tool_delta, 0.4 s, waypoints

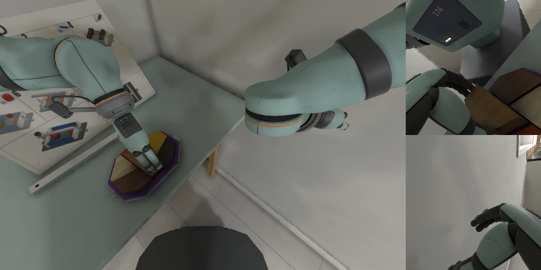R 262 231 228, 42 58 70, 86 0 -51, 67, tips 12 -1 105, 18 79 106, 4 79 105. L -133 296 143, -1 100 0, -68 -1 74, 63, tips 13 -1 105, 18 -77 105, 3 -76 105. Base. Camera 368, 0 82 57, 100 -1 0

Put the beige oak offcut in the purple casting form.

R500500500500500500501t500500500i500500500m500500500 L500501505500501500485t501482500i500511500m500505500 B500500500
